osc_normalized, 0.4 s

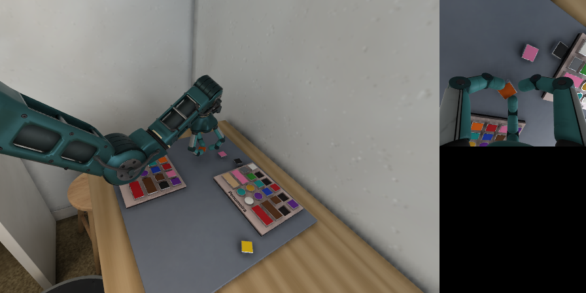R 578 170 46, 15 -11 -98, -9 -99 9, 28, tips 0 -24 136, 17 10 134, -21 12 136. Base. Camera 283 -324 476, 47 66 -58, 86 -50 12

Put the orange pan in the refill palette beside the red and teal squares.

[0.283, -0.445, 0.003, -0.001, -0.001, -0.461, 0.82, 0.000, 0.000, 0.000, 0.000, 0.000, 0.000, 0.000, 0.000, 0.000, 0.000, 0.000, 0.000]
